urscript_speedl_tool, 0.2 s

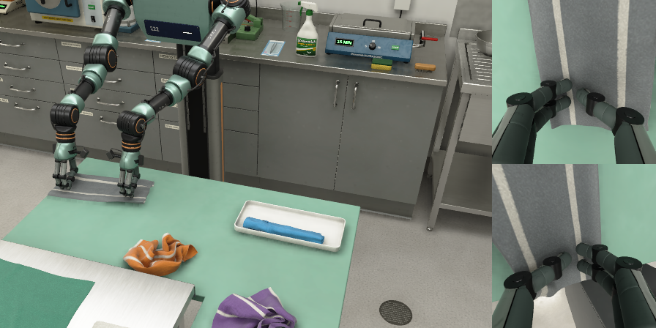R -586 1012 1415, -5 95 -31, -26 -31 -92, 5, tips 0 -12 145, 12 11 146, -12 11 146. L -370 1014 1379, -10 97 -20, 27 22 94, 5, tips 0 11 145, 12 -10 147, -12 -11 146. Base. Camera 1884, 1 55 84, 100 -1 0

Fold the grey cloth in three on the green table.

speedl(in_tool([0.002, -0.002, 0.001, 0.00, 0.00, 0.00]), a=5) # right
rq_move(243) # right
set_thumb([0.000, 0.000, 0.000]) # right
set_index([0.000, 0.000, 0.000]) # right
set_middle([0.000, 0.000, 0.000]) # right
speedl(in_tool([-0.001, 0.002, 0.001, 0.00, 0.00, 0.00]), a=5) # left
rq_move(241) # left
set_thumb([0.000, 0.000, 0.000]) # left
set_index([0.000, 0.000, 0.000]) # left
set_middle([0.000, 0.000, 0.000]) # left
set_base([0.000, 0.000, 0.00])
